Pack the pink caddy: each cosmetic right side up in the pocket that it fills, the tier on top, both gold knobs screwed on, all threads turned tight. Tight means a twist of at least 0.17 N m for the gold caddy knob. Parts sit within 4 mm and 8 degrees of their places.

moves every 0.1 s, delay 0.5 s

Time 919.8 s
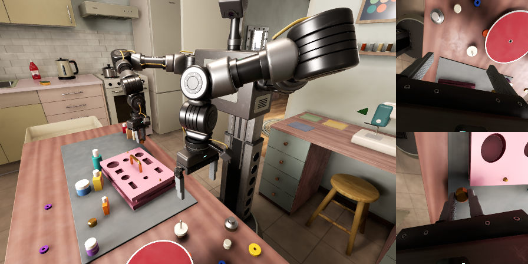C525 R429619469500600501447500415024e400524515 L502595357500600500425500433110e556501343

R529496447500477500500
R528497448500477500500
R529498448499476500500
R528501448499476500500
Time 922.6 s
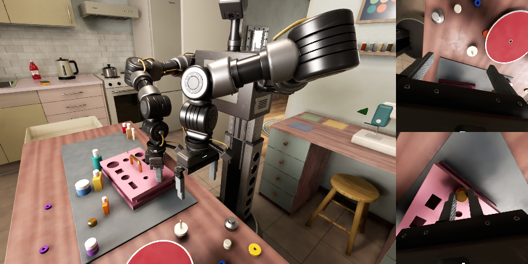C525 R464623400500600500491500400024e439530450 L502595357500600500425500433110e556502343

R501503500500561500500e501501500
R501503500500562500500e501501499
R501503500500562500500e501500499
R501503500500562500500
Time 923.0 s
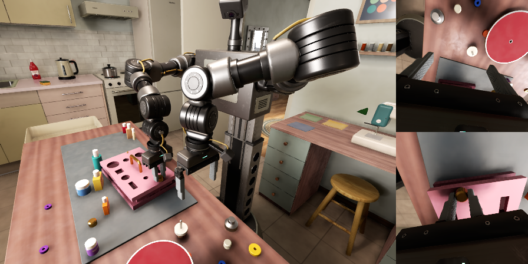C525 R464623401500600500427500432024e439530450 L502595357500600500425500433110e556502343

R501503500500561500500e500502498
R501503500500561500500e501502498
R501503500500561500500e502499498
R501503500500562500500e501502499
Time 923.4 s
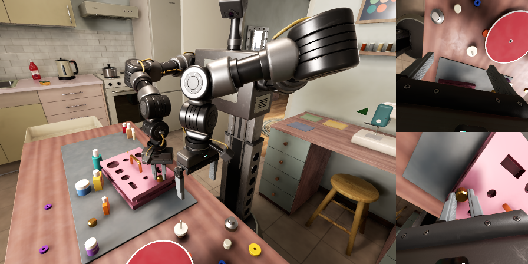C525 R465623401500600500400500508024e439530450 L502595357500600500425500433110e556501343

R501503499500561500500e502502499
R500503499500562500500e502501498
R500503499500562500500e501503498
R500503499500562500500e501503498
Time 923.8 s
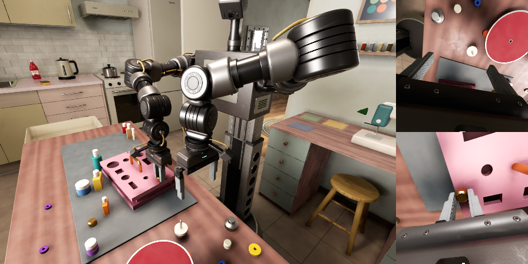C525 R465623401500600500439500579024e439530450 L502595357500600500425500433110e556502343

R500503499500561500500e501502500
R500503499500561500500e501503499
R500503500500561500500e501500498
R500503500500561500500e500503500
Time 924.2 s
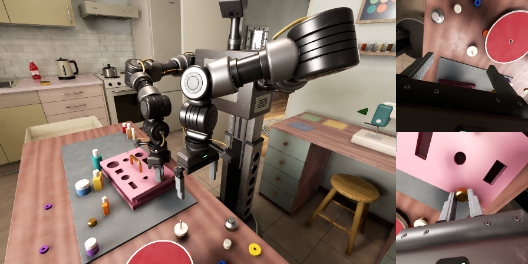C525 R465623400500600500518500598024e439530450 L502595357500600500425500433110e556501343

R500503500500561500500e500502500
R500503500500562500500
R500503500500558500500e499510501
R500503500500538500500
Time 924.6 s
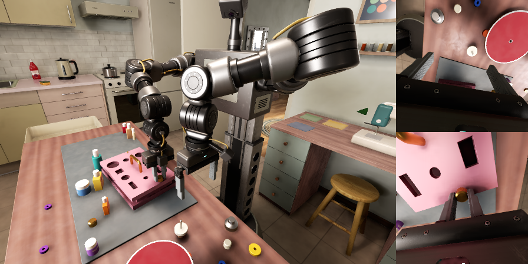C525 R465623400499600500585500552024e440531450 L502595357500600500425500433110e556502343

hold
R500503500500504500500
hold
hold
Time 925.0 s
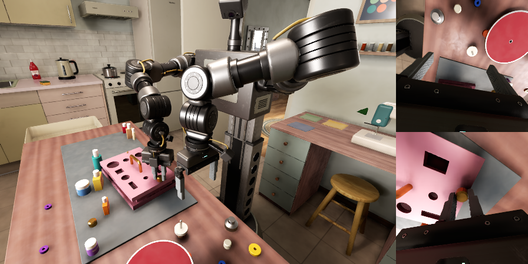C525 R464623400500600500593500462024e439533450 L502595357500600500425500433110e556502343

R500503500500500500510
R500503500500500500509
hold
hold
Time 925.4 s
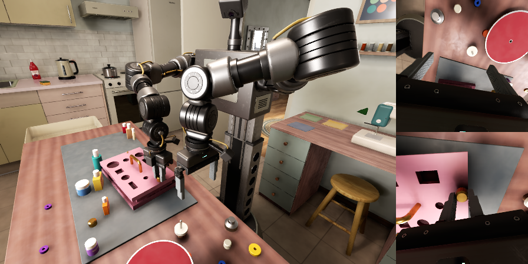C525 R464623400500600500581500442024e439533450 L502595357500600500425500433110e556501343

hold
hold
R500500500500487500500
R500500500500463500500
R501500500500444500500
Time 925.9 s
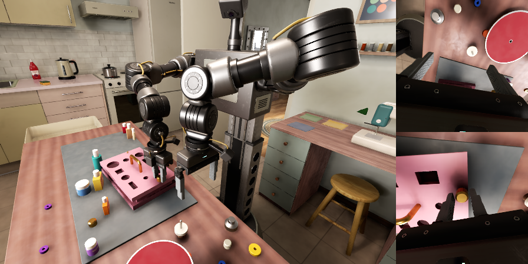C525 R464624400500600500581500441033e439534450 L502595357500600500425500433110e556501343

R501499500500436500500e504481496
R501499500500436500500
R500499500500436500500
R500499501500435500500e506483497
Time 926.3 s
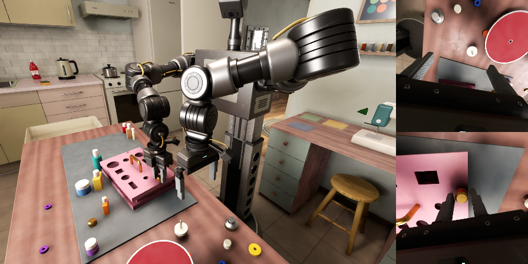C525 R464624400500600500584500446033e439533450 L502595357500600500425500433110e556501343

R500500501500435500500
R501500501500435500500e504489498
R501500500500436500500e500497500
R500499500500436500500
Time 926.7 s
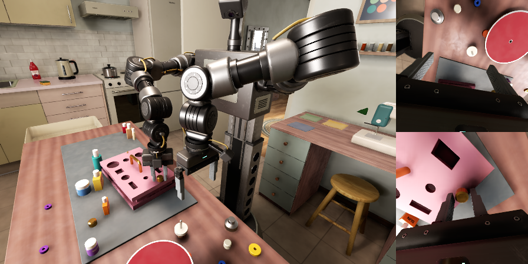C525 R465624400499600500597500524033e441527449 L502595357500600500425500433110e556502343

R499500501500436500500e499498501
R500499501500436500500e497501502
R500500501500435500500e498503501
R500500501500435500500e500500500
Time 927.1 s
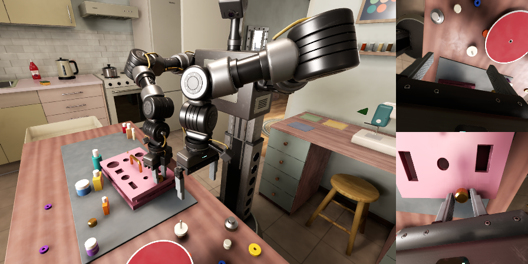C525 R465624400499600500533500595033e443521448 L502595357500600500425500433110e556501343

R500500501500435500500e500500500
R500500501500435500500e498502501
R499499500500436500500e500501500
R499500500500436500500e500499500
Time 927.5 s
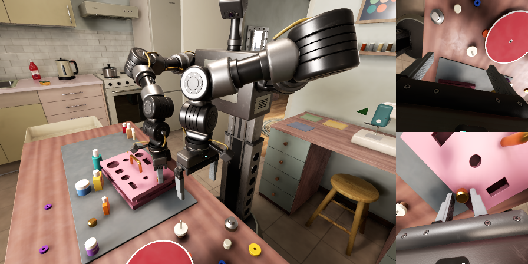C525 R465624400500600500458500591033e443521448 L502595357500600500425500433110e556502343

R500500500500436500500e500500500
R500500500500435500500e500500500
R499500500500436500500e502499499
R499500500500435500500e502498499
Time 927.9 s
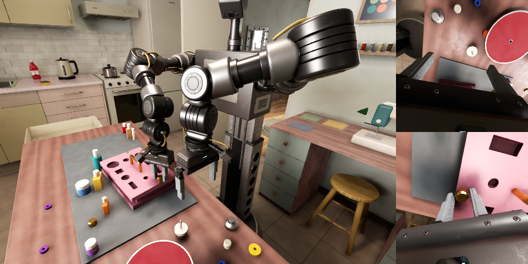C525 R465624401500600500403500524033e442521448 L502595357500600500425500433110e556502343

R499499500500436500500e500500500
R500499500500436500500
R500500499500436500500e505491498
R500500499500449500482
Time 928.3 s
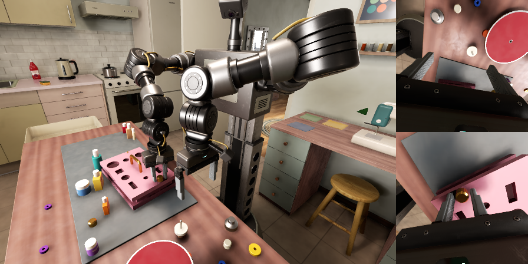C525 R465624401500600500427500431033e443521448 L502595357500600500425500433110e556502343

R501500500500473500500
R500499501500491500500
hold
hold
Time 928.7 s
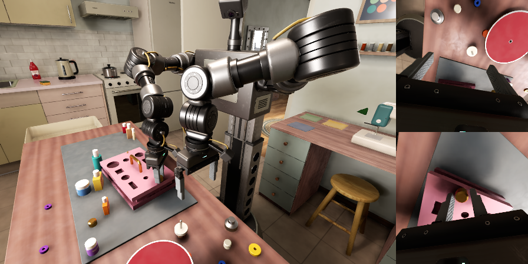C525 R464624401500600500508500400033e444519447 L502595357500600500425500433110e556502343

hold
R499500500500513500500
R499500500500535500500
R500500500500553500500
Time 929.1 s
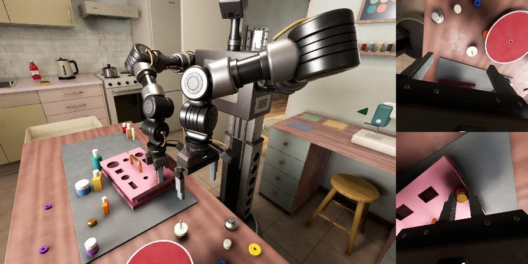C525 R464624400500600500542500409024e445517447 L502595357500600500425500433110e556502343

R500500501500560500500
R500500501500561500500
R500500501500561500500
R500500501500561500500
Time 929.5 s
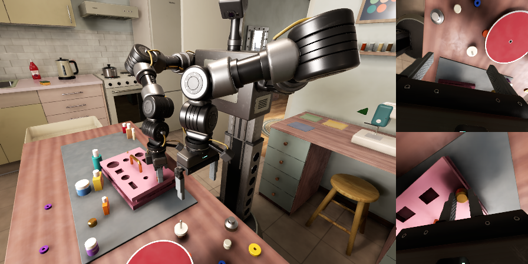C525 R464624400500600500523500403024e444519447 L502595357500600500425500433110e556502343

R500500501500561500500
R501500501500561500500
R501500501500560500500e498507500
R501500501500561500500e500500500
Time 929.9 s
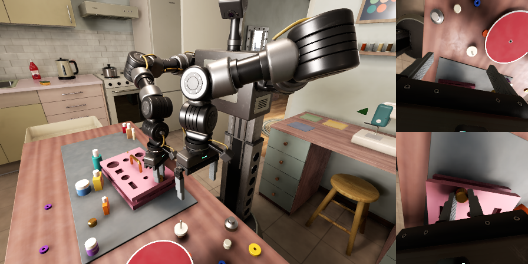C525 R464624400500600500444500417024e440526449 L502595357500600500425500433110e556502343

R501500501500561500500e500500499
R501500501500561500500e500500499
R501500500500560500500e501500500
R501500500500561500500e501499498
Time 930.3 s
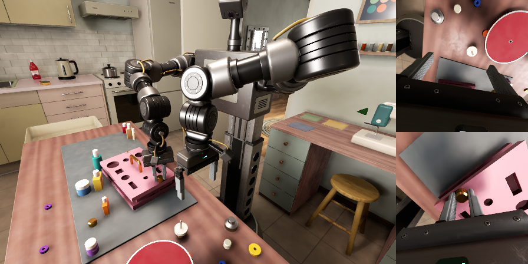C525 R465624401500600500403500476024e439531450 L502595357500600500425500433110e556502343

R501500500500562500500e501500499
R501500500500561500500e501499499
R501500500500561500500e501499499
R501500500500560500500e501500499
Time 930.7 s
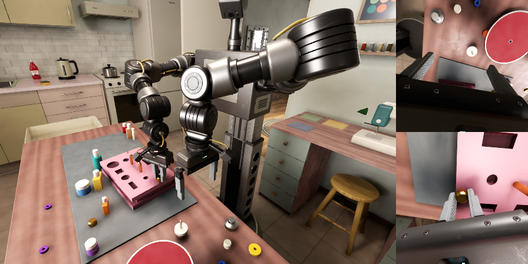C525 R465624400500600500423500564024e439531450 L502595357500600500425500433110e556501343

R501500500500561500500e501499499
R501500499500561500500e501502498
R500500499500561500500e501501498
R500500499500561500500e501500498
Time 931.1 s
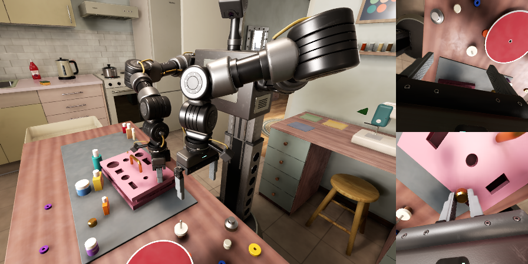C525 R465624400500600500486500599024e439531450 L502595357500600500425500433110e556501343

R500500499500561500500e501500499
R500500499500561500500e500502500
R500500499500561500500e499506502
R500500500500561500500e499504500
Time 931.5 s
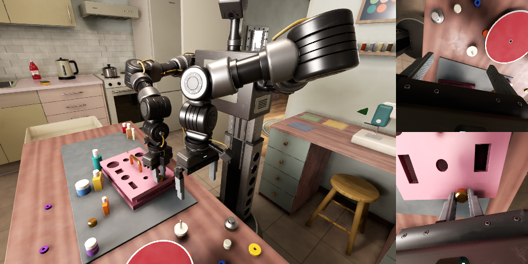C525 R465624400500600500565500576024e439531450 L502595357500600500425500433110e556502343

R500500500500561500500e499505500
R500500500500549500500
R500500500500526500500
hold
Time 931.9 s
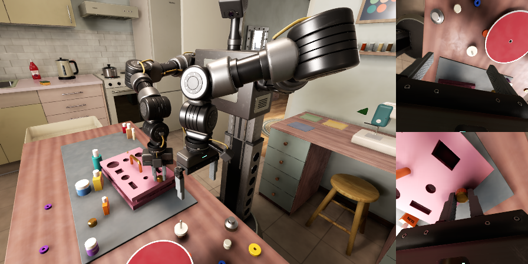C525 R465624400500600500600500503024e439531450 L502595357500600500425500433110e556501343

hold
hold
hold
R500500500500500500510
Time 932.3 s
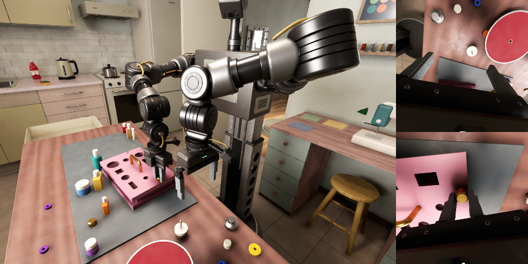C525 R464624400500600500576500435024e439533450 L502595357500600500425500433110e556501343

R500500500500500500509
hold
hold
R500500500500496500500
R500500500500475500500e502492498
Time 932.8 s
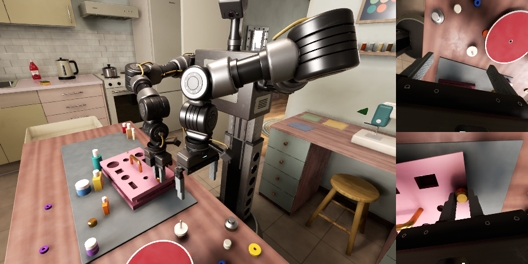C525 R464624400500600500575500434024e439534450 L502595357500600500425500433110e556502343

R500500500500452500500
R500499500500439500500
R501499500500436500500e506481496
R501499500500436500500
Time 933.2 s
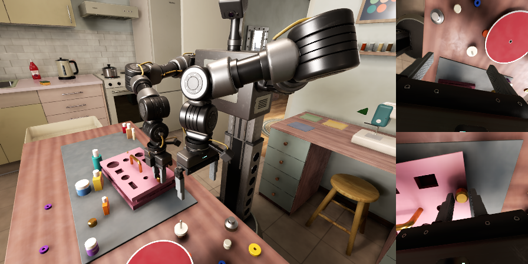C525 R464624400500600500576500435033e439534450 L502595357500600500425500433110e556502343

R501500500500437500500
R500500500500436500500
R500500501500435500500
R501499501500436500500e502494499
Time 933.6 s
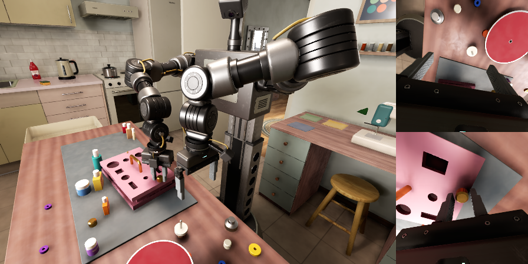C525 R464624400500600500600500492033e440530450 L502595357500600500425500433110e556502343

R500499501500436500500
R500500501500436500500e498501501
R500500501500436500500e498503501
R500500501500436500500e496504502
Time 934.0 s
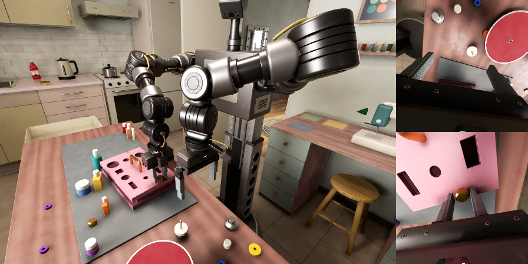C525 R465624400500600500570500572033e442523448 L502595357500600500425500433110e556502343

R499500500500435500500e500499500
R499500501500435500500e500498500
R500499500500436500500e498500501
R500500501500437500500
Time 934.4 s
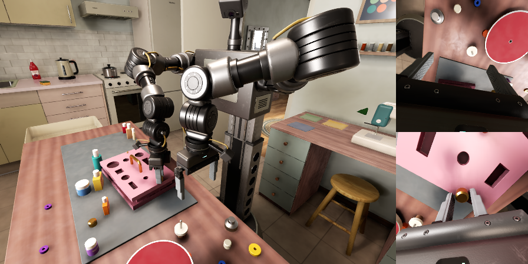C525 R465624400500600500478500598033e443522448 L502595357500600500425500433110e556501343

R500500500500436500500e500501500
R499500500500436500500e498502501
R499500500500436499500e499501501
R499500500500436500500e500498500
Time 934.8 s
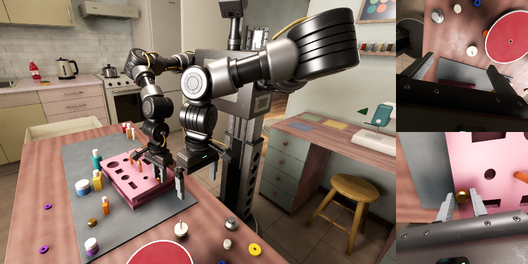C525 R465624401500600500411500545033e442521448 L502595357500600500425500433110e556501343

R500500500500436500500e500498500
R500499500500435500500e500499500
R500500500500435500500e500502500
R500499500500436500500e500499500
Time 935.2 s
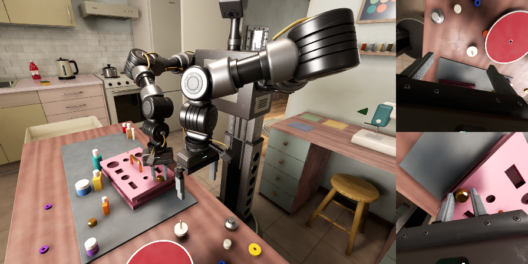C525 R464624401500600500405500470033e442522448 L502595357500600500425500433110e556501343

R500500500500440500482
R500500500500460500500
hold
R500500500
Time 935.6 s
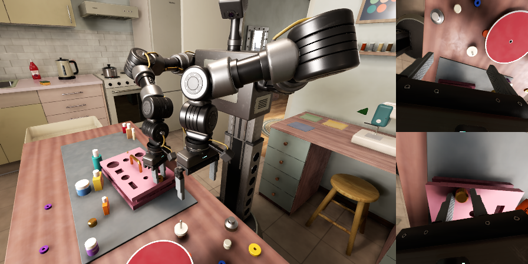C525 R464624400500600500464500407033e443521448 L502595357500600500425500433110e556502343

R500500500500504500500
R500500500500524500500
R500500500500547500500
R500500501500561500500
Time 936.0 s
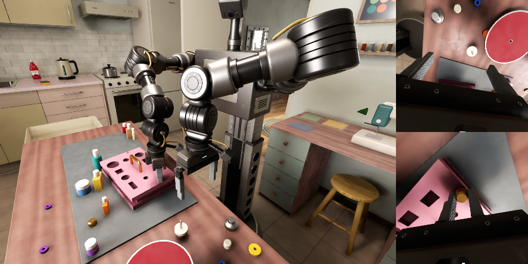C525 R464624400500600500530500405024e444519447 L502595357500600500425500433110e556502343

R501500501500565500500
R501500501500564500500
R501500500500564500500
R501500500500564500500
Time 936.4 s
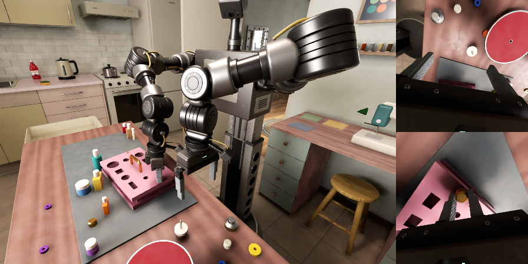C525 R464624400500600500511500401024e443520448 L502595357500600500425500433110e556501343

R501500500500565500500e498510501
R501500500500564500500e500501500
R501500500500565500500e500501500
R501500500500564500500e500501499
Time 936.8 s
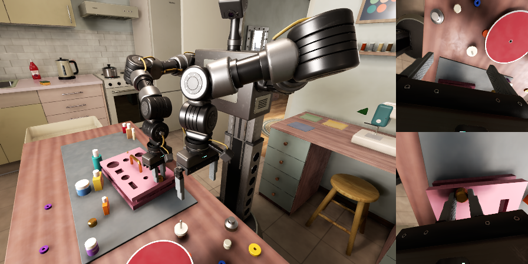C525 R464624401500600500430500428024e440527449 L502595357500600500425500433110e556501343

R501500500500564500500e501498499
R501500499500564500500e501501500
R501500499500564500500e501500500
R500500499500564500500e501499499
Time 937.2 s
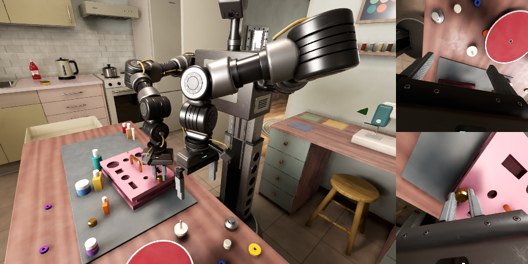C525 R465624401500600500402500520024e439531450 L502595357500600500425500433110e556502343

R500500499500565500500e501498499
R500500499500564500500e500501500
R500500499500564500500e500502500
R500500499500564500500e501499498
